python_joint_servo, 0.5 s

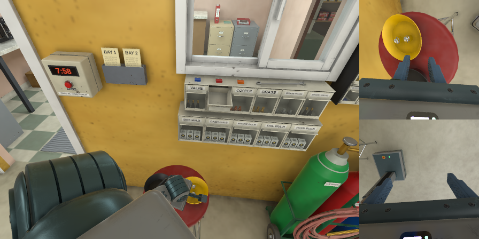R joints 24 116 107 121 -105 16, 353 -532 1421, 0 0 -100, 0 -100 0, 110. L joints -22 21 119 7 -78 -50, 370 364 812, 33 16 -93, -82 -44 -37, 35. Torso joints 852. Camera 104 65 1573, 48 61 -63, 78 -62 0
right.servo_j([0.413, 2.026, 1.871, 2.120, -1.839, 0.279])
right.gripper.move(0.110)
left.servo_j([-0.387, 0.374, 2.083, 0.121, -1.361, -0.880])
left.gripper.move(0.035)
torso.move(0.852)

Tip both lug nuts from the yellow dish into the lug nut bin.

left.servo_j([-0.395, 0.332, 2.050, 0.070, -1.307, -0.918])
